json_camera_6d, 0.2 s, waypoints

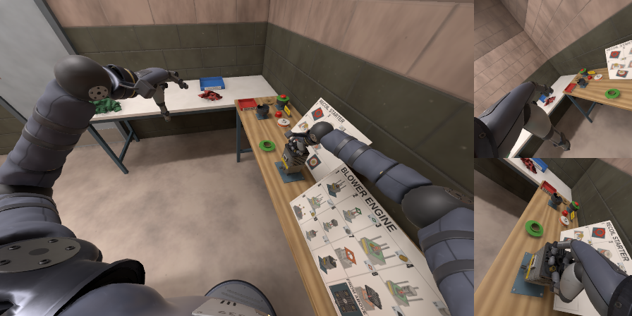R 278 -28 749, 1 69 72, 5 -72 69, 1, tips 9 35 106, 27 56 108, 7 45 69, -10 41 62, -22 41 56. L -189 -175 484, 17 29 94, -32 92 -23, 96, tips 15 13 123, 24 -106 124, 6 -106 126, -10 -40 66, -22 -39 60. Base. Camera 1556, 0 -69 -72
{"right": {"position": [0.278, -0.028, 0.749], "rotation": [-0.999, -0.027, 0.037, 0.046, -0.723, 0.690], "gripper": 0.001, "thumb": [0.009, 0.035, 0.106], "index": [0.027, 0.056, 0.108], "middle": [0.007, 0.045, 0.069], "ring": [-0.010, 0.041, 0.062], "little": [-0.022, 0.041, 0.056]}, "left": {"position": [-0.189, -0.175, 0.484], "rotation": [0.933, 0.258, -0.250, -0.316, 0.921, -0.230], "gripper": 0.096, "thumb": [0.015, 0.013, 0.123], "index": [0.024, -0.106, 0.124], "middle": [0.006, -0.106, 0.126], "ring": [-0.010, -0.040, 0.066], "little": [-0.022, -0.039, 0.060]}, "base": [0.000, 0.000, 0.000]}

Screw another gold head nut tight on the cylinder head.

{"right": {"position": [0.278, -0.028, 0.749], "rotation": [-0.999, -0.040, 0.037, 0.054, -0.722, 0.690], "gripper": 0.000, "thumb": [0.015, 0.041, 0.105], "index": [0.022, 0.049, 0.106], "middle": [0.007, 0.045, 0.070], "ring": [-0.010, 0.041, 0.062], "little": [-0.022, 0.041, 0.056]}, "left": {"position": [-0.188, -0.175, 0.484], "rotation": [0.932, 0.262, -0.250, -0.321, 0.918, -0.233], "gripper": 0.096, "thumb": [0.015, 0.013, 0.123], "index": [0.024, -0.106, 0.124], "middle": [0.006, -0.106, 0.126], "ring": [-0.010, -0.040, 0.065], "little": [-0.021, -0.039, 0.059]}, "base": [0.000, 0.000, 0.000]}
